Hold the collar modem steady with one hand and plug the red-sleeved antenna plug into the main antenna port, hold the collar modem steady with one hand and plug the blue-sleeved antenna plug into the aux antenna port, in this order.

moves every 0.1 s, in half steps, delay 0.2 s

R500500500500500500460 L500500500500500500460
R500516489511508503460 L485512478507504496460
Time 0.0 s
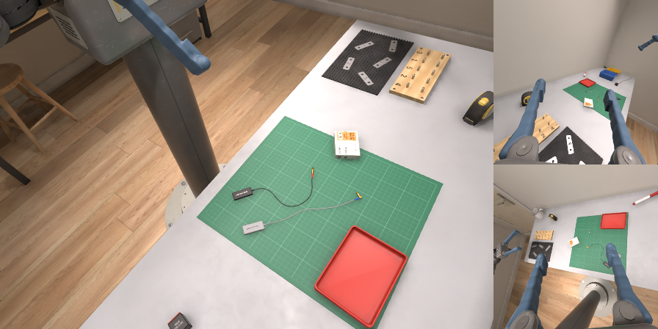C554 R487553341568573501469531410124e395547286 L574590427500507400400498500124e508584542

R500542475530522507460 L464532443518510487460
R501564459547534509500 L445548410528514480500
R499574452554540510500 L436556396532518475500
R499570455551540510460 L435554401531518477460e587420476
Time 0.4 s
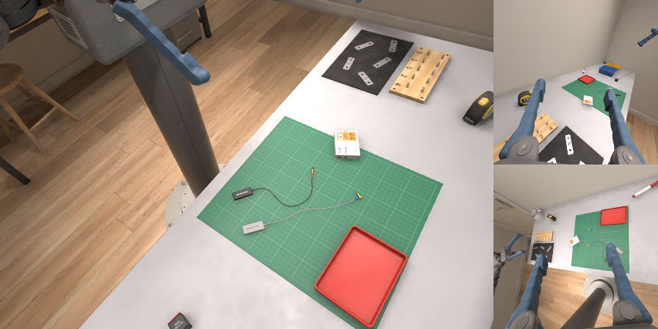C554 R487557339567574504461539417119e393550286 L571593421497513401400502503122e510582542

R499564458547536512460 L439550411528518480460
R499558463541532512460 L445544419525516483460
R499548469533526509460 L454534436521514487460e578420456
R500536477524520507460 L467526454517510488466e553452462
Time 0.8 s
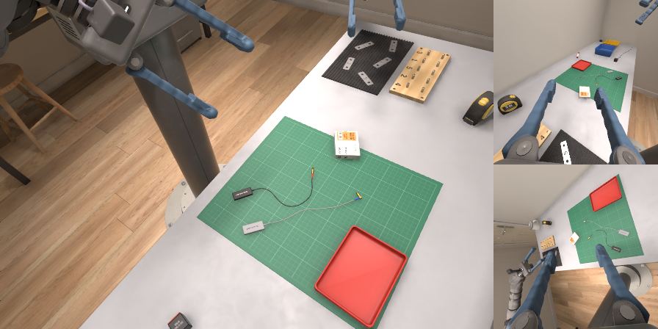C554 R487569331564576512442558443084e384562287 L560602404489531406402514516079e524570538

R500528483519516507466 L475522468514508491500
R498524484517516505500 L477520469511508491500
R500524483517514505500 L475518468511508494500
R500526483519516507500 L473518465513508493500
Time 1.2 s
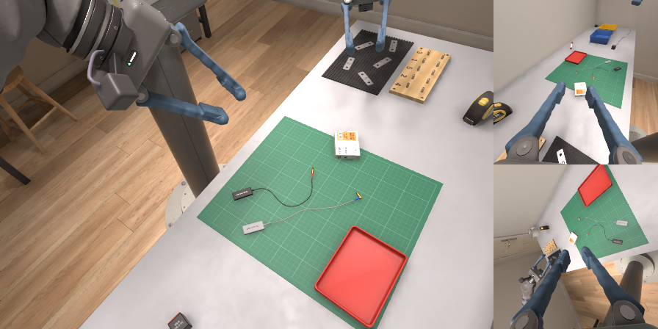C554 R487575327562577516433562459025e380568289 L554607396486540410404518523044e534561531

R501540476527522512500 L458528448517514488500
R499556466537530516500 L441538429522520485500
R501568456546538519500 L426544412527524481500
R499572452548542522500 L421546407529526478500
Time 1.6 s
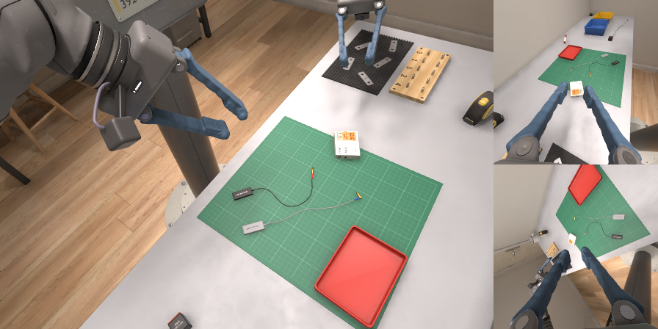C554 R487581323560578521426563478024e378571290 L547611388482549415408521532034e537568526

R499574452549544525500 L416546408531528480500
R499576452547544526500 L414544411531530480500
R499576452546544528500 L408542414529532481500
R499574452546544528500 L404540415529534481500
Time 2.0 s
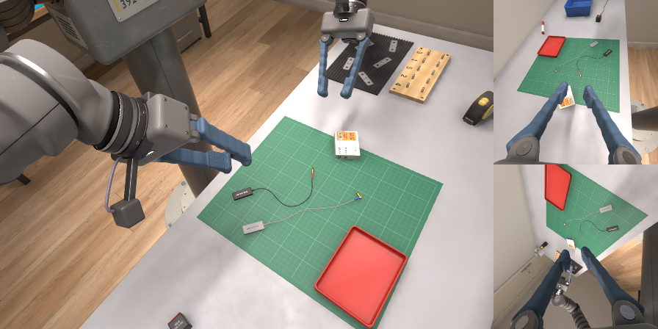C554 R487594315555578529417553515024e375578292 L533620372475565428417524550034e545584505

R499574452546544530500 L401538418529534484500
R499574452544542532500 L398536421529536487500
R499574452543542533500 L395534424528536488500
R499572452540542533500 L394534425528536488500
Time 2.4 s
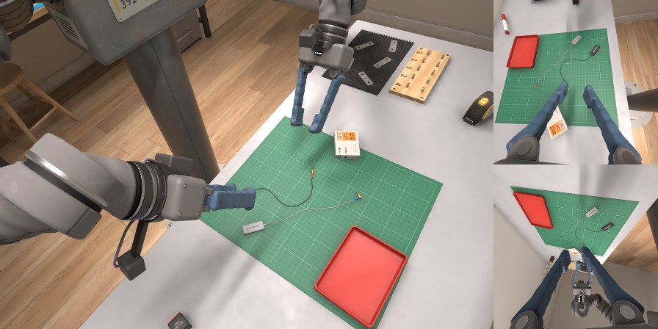C554 R486607306550578538418529550024e375583294 L516627357470579447432522570034e551589477

R498554465529532525500 L391532428527536490500
L391530431527536492500e460480331
R500508494504506504500 L396528435525536494500e448480344
L403526439521534495500
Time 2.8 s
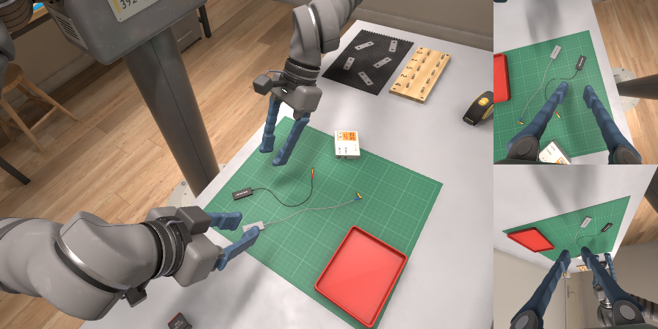C554 R486618299546577545428503570024e379587296 L499632346466588466449513585034e550587446

L427526455517526497500
L451524473511516497500
L477518486
L489510495
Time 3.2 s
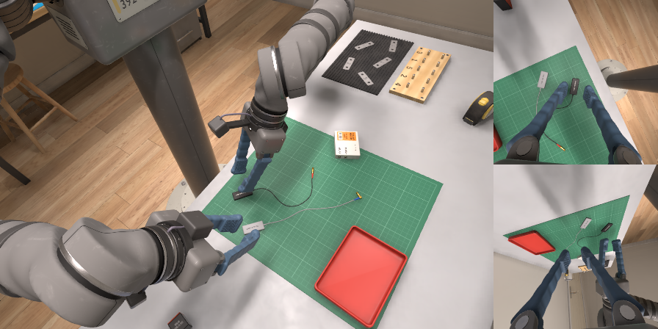C554 R486619299546577545430500571024e379587296 L482637335464592486468502595034e540583421

L497502497
hold
hold
L500522500499502501496
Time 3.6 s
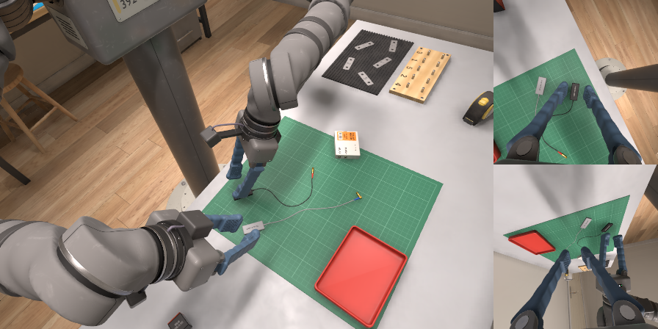C554 R486619299546577545430500571024e379587296 L479639334465593489470500595034e537583416

L500544500499504501500
L500558500
L500554500
L500536500500502500500
hold
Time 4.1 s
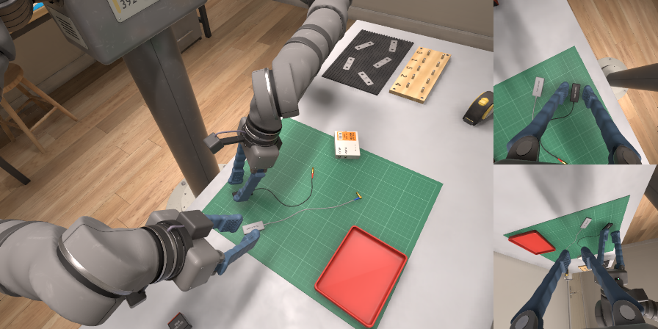C554 R486619299546577545430500571024e379587296 L479645334464593489472500596030e536586417

hold
L500510500500500500490
L500510500500500500490
L500510500500500500490
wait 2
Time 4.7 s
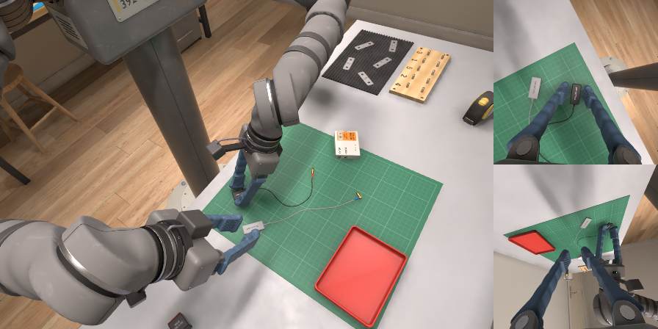C554 R486619299546577545430500571024e379587296 L479649333463592489472500596030e535587417

L499510501500500500490
L499510501500500500490
L499510501500500500491
L499510501500500500491
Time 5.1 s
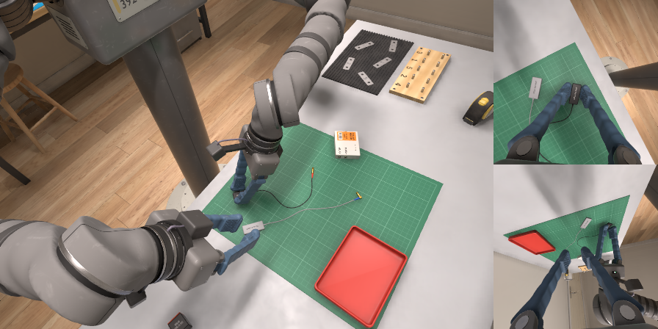C554 R486619299546577545430500571024e379587296 L479649333464593490473500596019e535587417

L499510501500500500491
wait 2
L511478503
L524448504
L542414502e531456508
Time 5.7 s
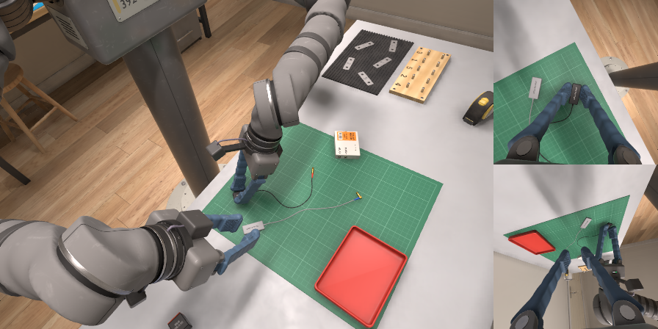C554 R486619299546577545430500571024e379587296 L479649333464593490473500596018e535587417

L555400503
L567396506
L571394507
L574394507
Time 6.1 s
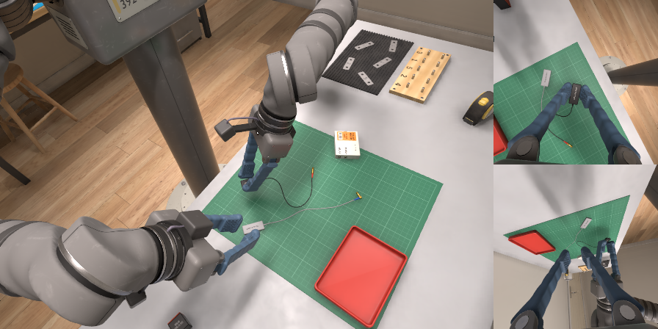C554 R486619299546577545430500571024e379587296 L487635334464593489473501596018e540581418

R503502506 L574394507
R525510529 L577396507
R549520556 L574398507e523434514
R566526575 L567404506
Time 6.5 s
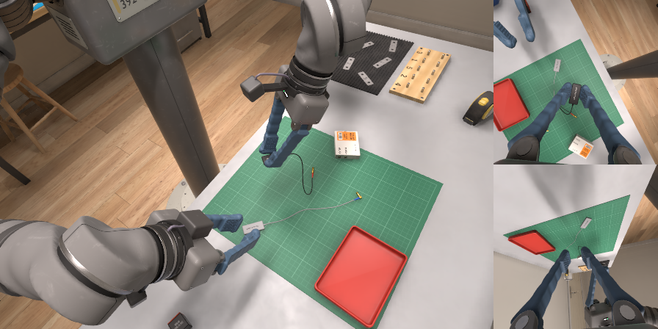C554 R487619299546577545430500571024e379587296 L500616335464593489473500596018e546568421

R572528581e561542520 L552412506
R572528581e563542524 L535422504
R574528582 L520430502
R574528582 L507434501
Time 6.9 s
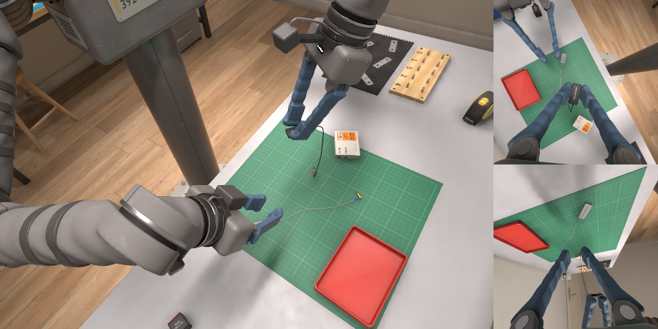C554 R498624312546577545430500571024e387592298 L511600336464593489473500596018e550557423

R568526579 L501440499
R548518554 L500458500
L500480500
R506502506
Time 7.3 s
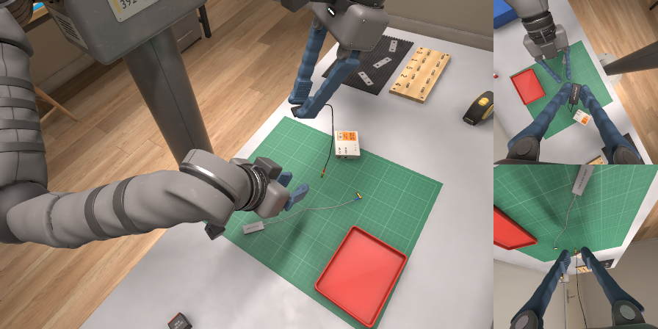C554 R510629326546577545430500571024e399599302 L512588336464593490473500596018e550549423

hold
hold
hold
hold
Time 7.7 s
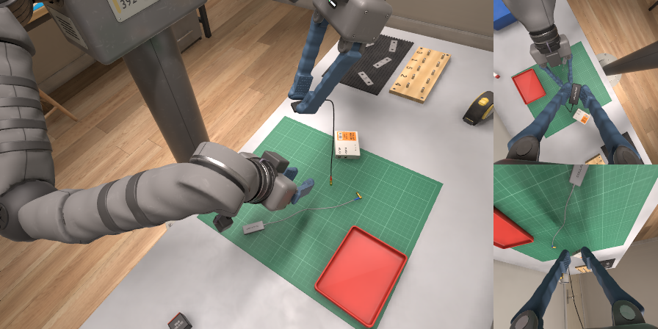C554 R512629328546577545430500571024e402600304 L512587336464593490473500596018e550547423

hold
hold
hold
hold
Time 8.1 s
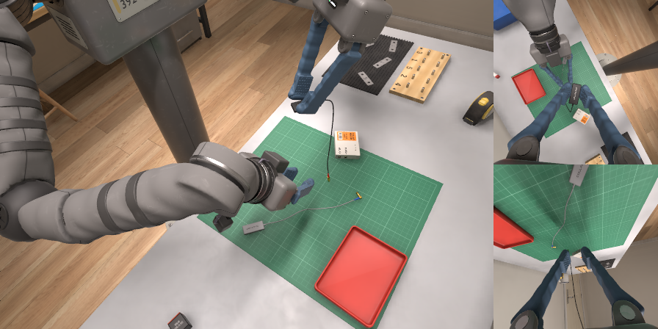C554 R512629328546577545430500571024e401600304 L512587336464593490473500596018e550547423

hold
hold
hold
hold
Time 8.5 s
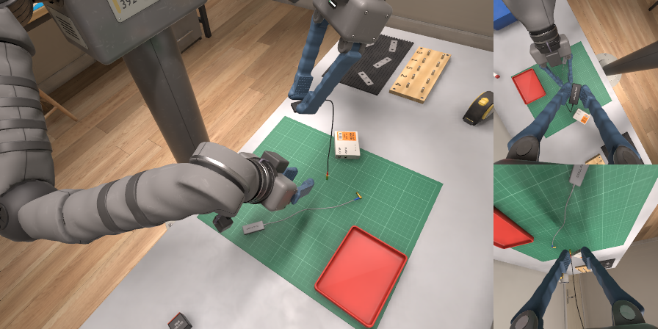C554 R512629328546577545430500571024e401600304 L512587336464593490473500596018e550547423

hold
hold
hold
hold
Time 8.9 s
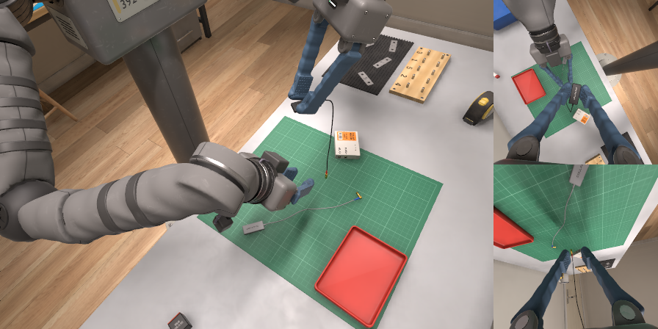C554 R512629328546577545430500571024e401600304 L512587336464593490473500596018e550547423

hold
hold
hold
hold
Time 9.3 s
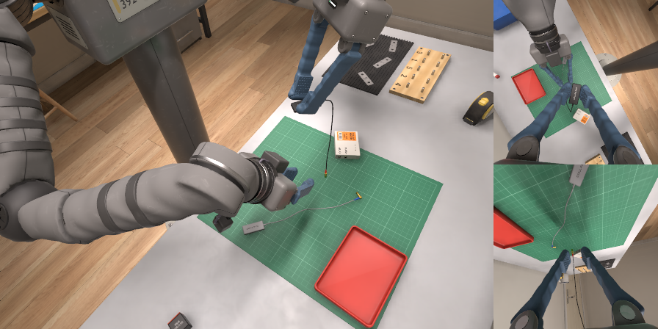C554 R512629328546577545430500571024e401600304 L512587336464593490473500596018e550547423

hold
hold
hold
R533516518501500493496
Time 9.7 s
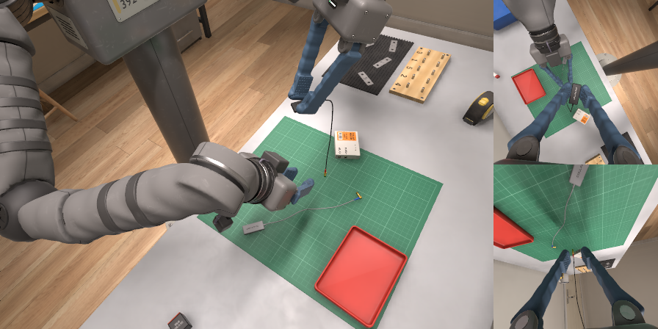C554 R512629328546577545430500571024e401600304 L512587336464593490473500596018e550547423

R563530536503500489500
R577536550503500489500
R567528546
R550520537500500494500
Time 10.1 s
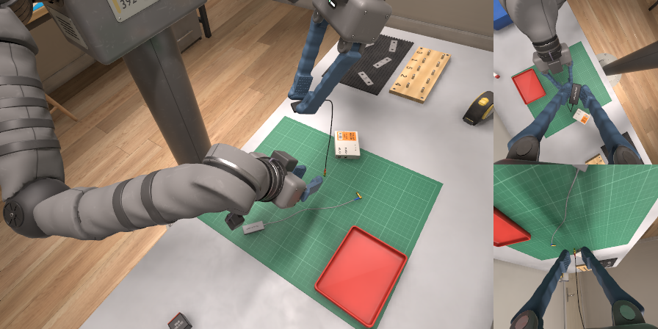C554 R519632331549574546430502571022e404602306 L513587336464593490473500596018e550547423

R534514528
R520508517
hold
R503500503
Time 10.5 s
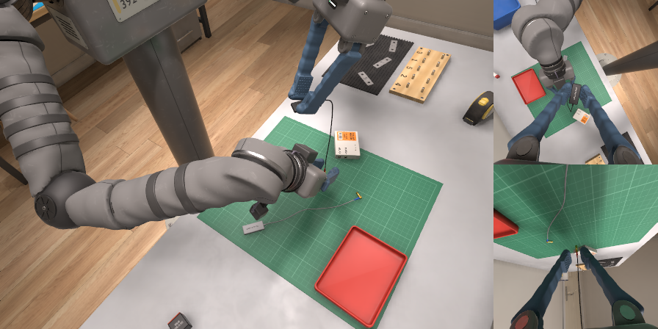C554 R527636338551573546430504571020e412606311 L513587336464593490473500596018e550547423

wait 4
R500500500500500500480
hold
hold
hold
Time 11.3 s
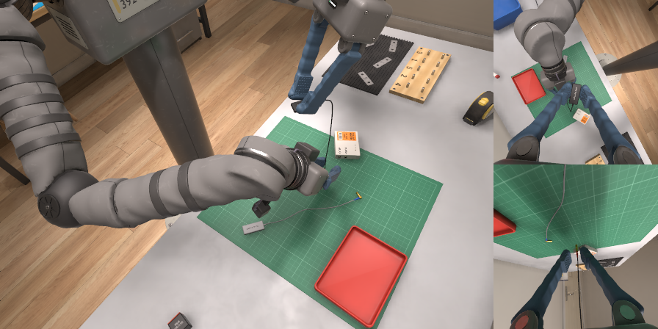C554 R528636338551573546430504571020e413606311 L513587336464593490473500596018e550547423

hold
hold
hold
hold
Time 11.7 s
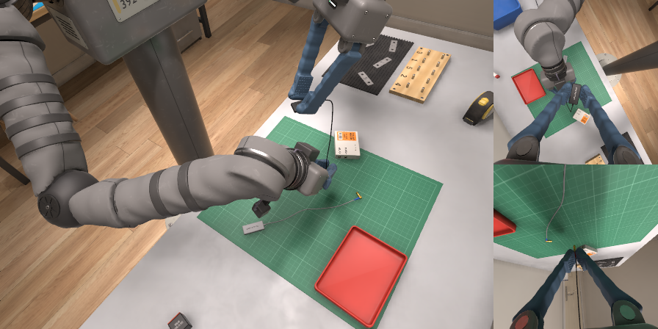C554 R528636338551573546430504571002e413606311 L513587336464593490473500596018e550547423

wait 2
R499500499488480489500 L497516506500508500500
R497502497476460476500 L493534510500516497500
R497502497467444468500 L490548516500520497500
R496504499464440468500 L490550516500522497500
R497502497464440465500 L490550516500522497500
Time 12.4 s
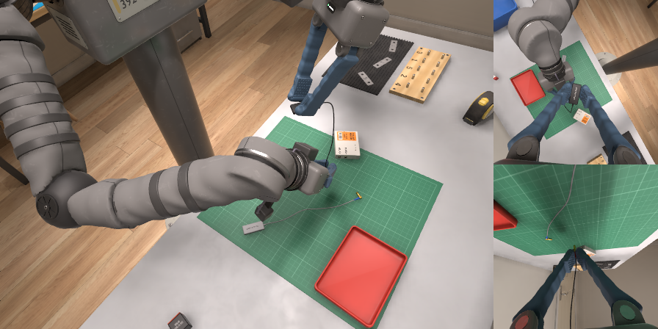C554 R528636338550573547423513563002e413605310 L512589337464593491477500597018e550548423

R496502499464440465500 L490550516501522499500
R497502497465438464500 L489550517501520499500
R496502499465438464500 L490550516500520500500
R497502497467438465500 L490550516499522499500e499528501
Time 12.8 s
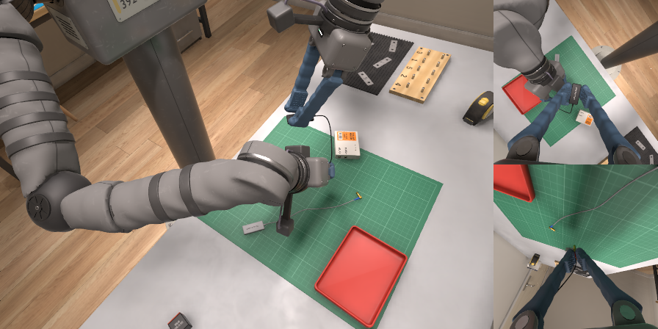C554 R527637338548573548412537531002e413601307 L511597340464593495488501599018e550551423

R497500497467440465500 L490552516499522499500
R497502497468438464500 L489550517501522499500
R494502497467438462500 L489550517501522499500
R496502499470438462500e503490494 L489550514500522500500
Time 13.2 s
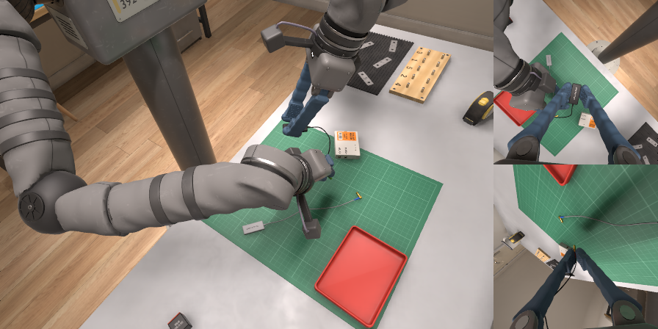C554 R527637337545574551421559484002e414597305 L509607343465594500503501600018e550556423

R496502499470438462500 L490550516500522500500
R497502500470438462500 L490550516500522500500
R497502497471438461500 L490550516500522500500
R497502497471438461500 L490550516500522500500
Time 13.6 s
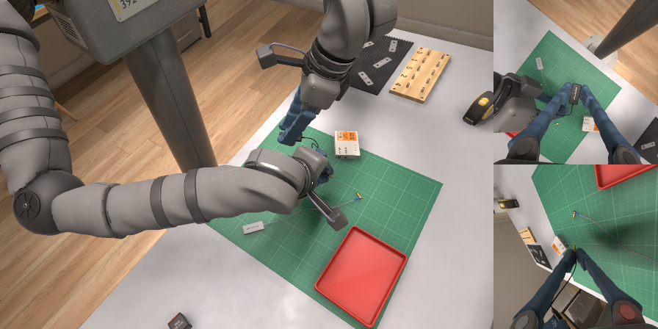C554 R526637337542574553450567446002e415595304 L507616346465594505516500599018e549559423

R497502497471438461500 L490550516500520500500
R496502499472438459500 L489550517501520501500
R496500499472438459500 L489550517501522501500
R497502497472438459500 L490550516501522501500
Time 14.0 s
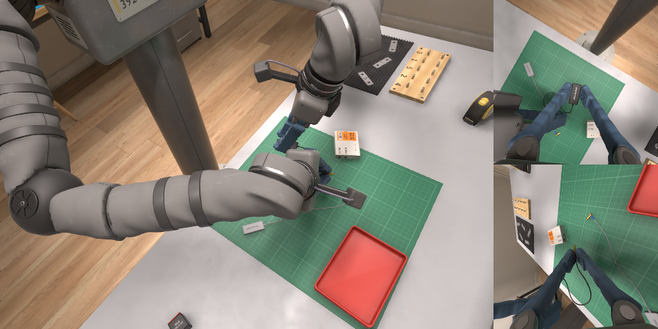C554 R525638337539574555491562422002e417592302 L505625348466594510529500596018e548562422

R497502497472438459500 L490550516500522503500
R497502497475438459500 L490550516500520503500
R496502499475438459500 L490550516500520503500
R496502499477438458500 L492550514500518500500e490526496
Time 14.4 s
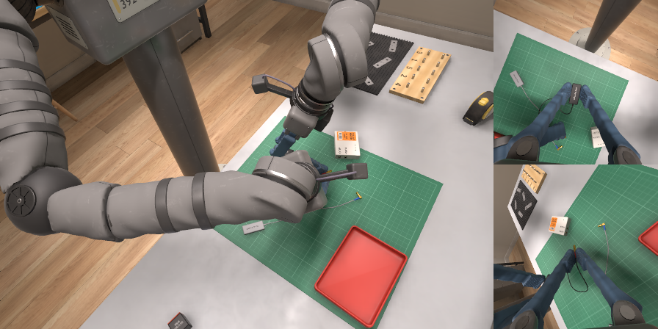C554 R525638336536574556530548417002e418589301 L503633351467593515540500592018e547565421

R496502499475438457500 L495548511500516500500
R496502499477438458500 L494548509500512500500
R497502497478442459500 L496546504500506500514
R499502499485458472500 L499532501
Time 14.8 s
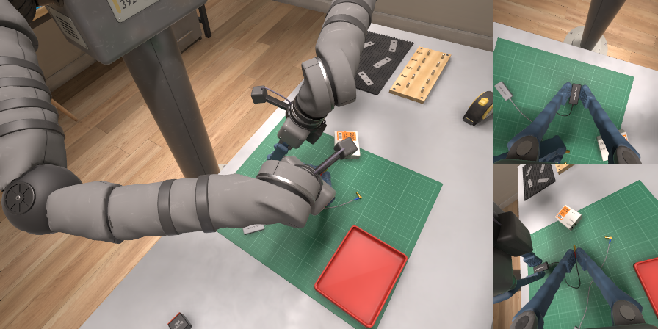C554 R524638336533574558572520434002e419587300 L502642354468593519552500586018e546570421

hold
hold
hold
hold
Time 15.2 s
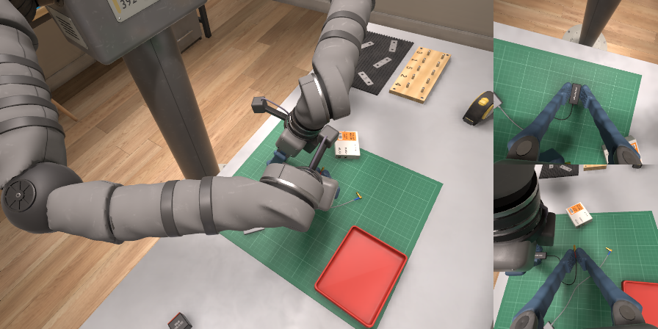C554 R524639336531574559589499455002e420586300 L501649354468593520554500584018e544573420

hold
hold
L501496501
L507474504501494499500
L514452508501484496540
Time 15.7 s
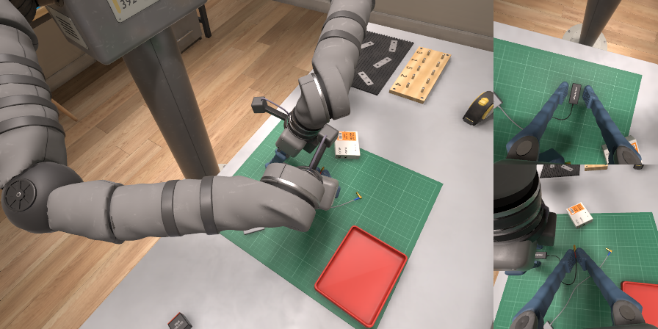C554 R524639336531574559590498456002e420586300 L501649354468593520554500584032e544573420

L530450515500466492500
L546466525501452487500
L556482532501440484500
L560492533503434483500e530512576
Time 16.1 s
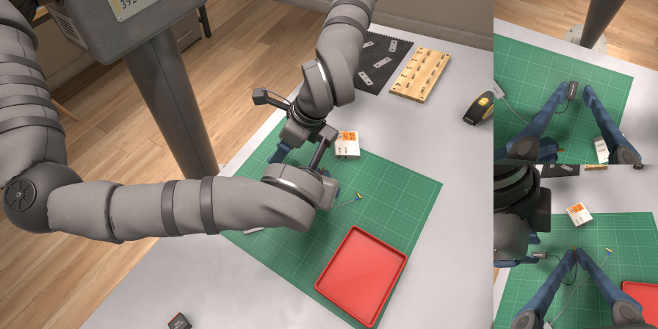C554 R524639336531574560590498456002e420586300 L504642356469593518546499589032e547570423

L560496530501430484500
L561496529501428487500
L560496524500428489500
L558496523500428489500
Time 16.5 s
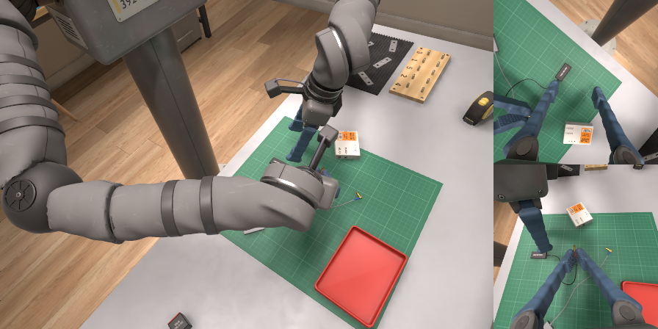C554 R524639336531574559590498456002e420586300 L513640360473596508515495599072e553571437

L554498519497430492500
L554496513497430494500
L551498510496428496500
L548496505494428497500
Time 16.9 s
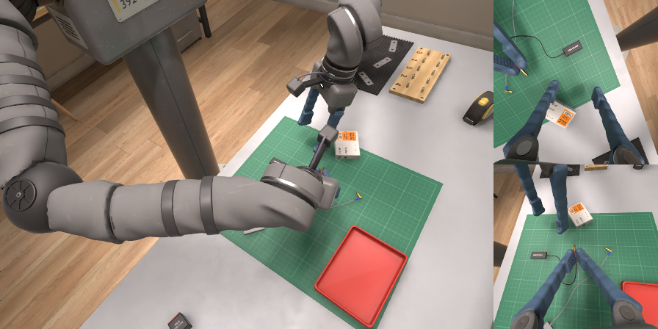C554 R524639336531574559590498456002e420586300 L523639365479598497470496595072e556573449

L545496502493428499500e497528547
L545496499492428500500
L544496495492428503500
L542496494490430504500
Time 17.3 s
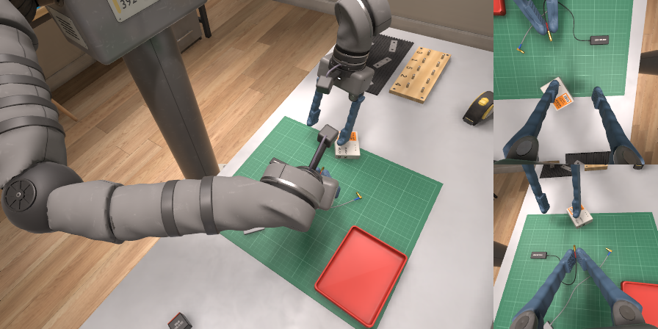C554 R524639336531574559590498456002e420586300 L533639366486598485429500570072e557576458

L538498492489434506500
L535502492489442506500
L525508494492458503500
L515512495496474501500
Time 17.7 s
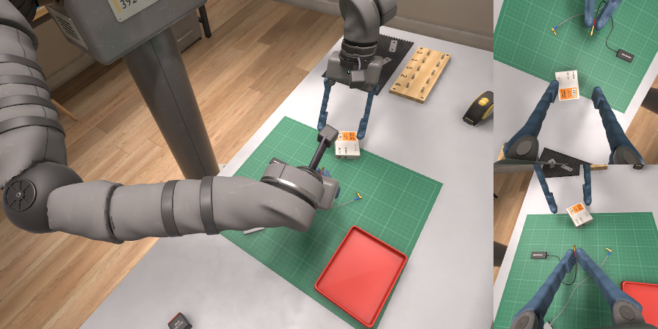C554 R524639336531574559590498456002e420586300 L540638365492596475406501534072e555581465

L507510498497486500500
hold
hold
hold
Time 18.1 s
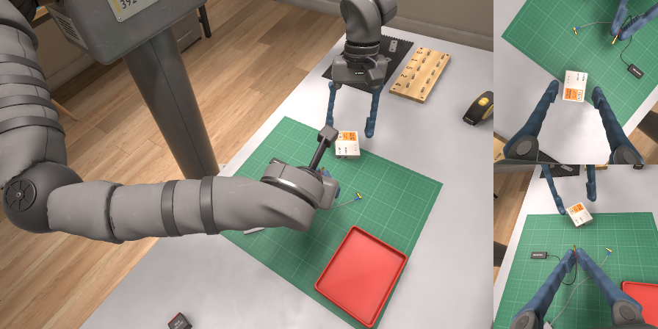C554 R524639336531574559590498456002e420586300 L544640364496595470401500514072e554584467

L501520501500500500494
L503540506
L503552506501502501500
L501548504
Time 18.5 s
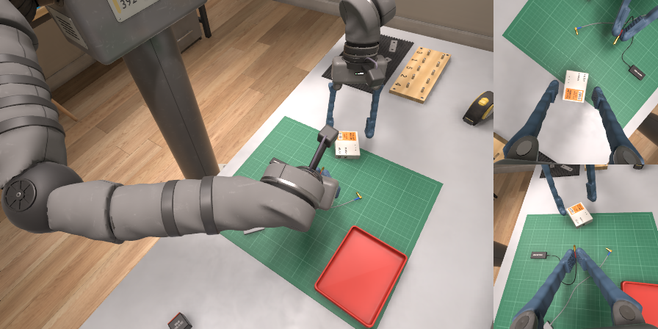C554 R524639336531574559590498456002e420586300 L544640364496595469401500513072e554584468

L501532501
hold
hold
L504504499499498499460
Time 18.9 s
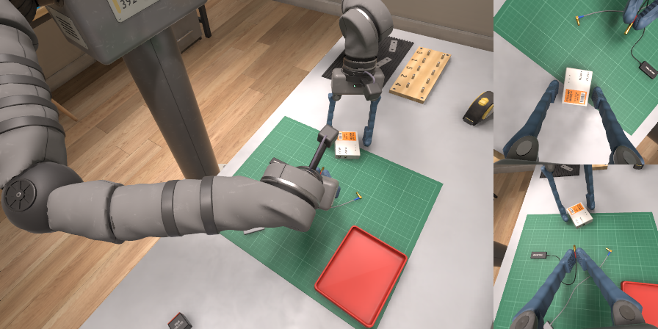C554 R524639336531574559590498456002e420586300 L544649365495595470401499514072e552588468

L504504499500498497460
L506504500500500497460
L503504500500500497490
L503504500499500499490
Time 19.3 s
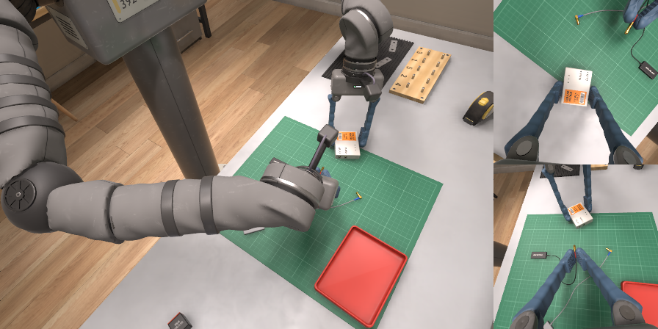C554 R524639336531574559590498456002e420586300 L544649365494595470401498514054e552588468

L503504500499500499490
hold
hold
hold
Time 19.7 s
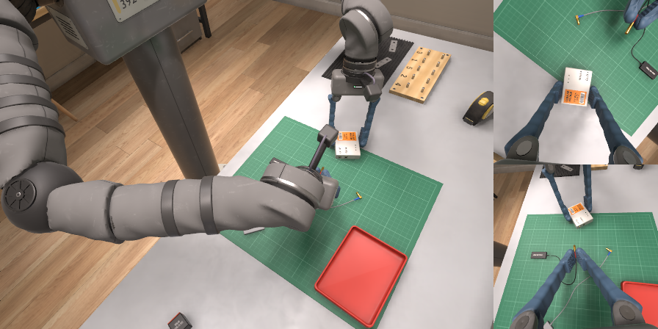C554 R524639336531574559590498456002e420586300 L544649365495595470401499514054e552588468

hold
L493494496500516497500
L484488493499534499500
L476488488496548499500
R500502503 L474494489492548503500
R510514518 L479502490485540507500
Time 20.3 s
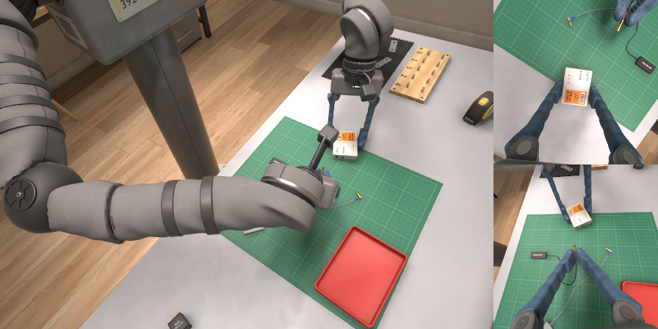C554 R524639336531574559590499456002e420586300 L543648365492595470403500525053e553587468

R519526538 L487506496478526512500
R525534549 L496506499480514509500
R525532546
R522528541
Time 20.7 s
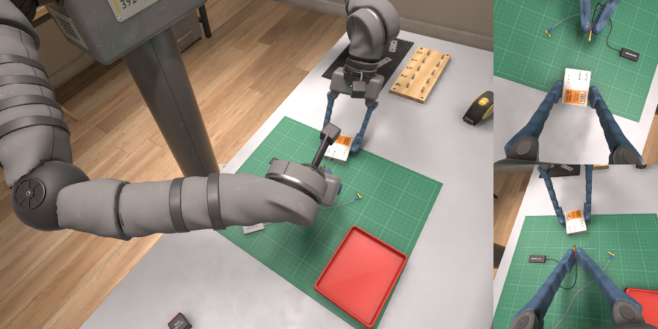C554 R526641340531574560590499456002e422587302 L539648363481591464411499546055e552587469

R518522534 L500504500
R512514522
hold
hold
